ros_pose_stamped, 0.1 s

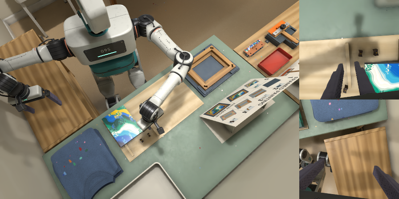R 310 -370 207, 0 0 -100, 0 -100 0, 128. L 535 115 93, -1 1 -100, 42 -91 -1, 29. Base. Camera 764 84 1027, -37 6 -93, 29 95 -5
right_pose: {position: {x: 0.3101, y: -0.3696, z: 0.2068}, orientation: {x: 1.000, y: -0.001, z: 0.001, w: 0.001}}
right_gripper: {position: 0.1280}
left_pose: {position: {x: 0.5348, y: 0.1146, z: 0.0925}, orientation: {x: -0.976, y: -0.217, z: 0.006, w: 0.004}}
left_gripper: {position: 0.0288}
base: {forward: 0.0000, left: 0.0000, turn_left: 0.000}

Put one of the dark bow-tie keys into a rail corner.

right_pose: {position: {x: 0.3101, y: -0.3698, z: 0.2066}, orientation: {x: 1.000, y: -0.001, z: 0.000, w: 0.000}}
left_pose: {position: {x: 0.5663, y: 0.0666, z: 0.0905}, orientation: {x: -0.975, y: -0.221, z: 0.002, w: 0.000}}
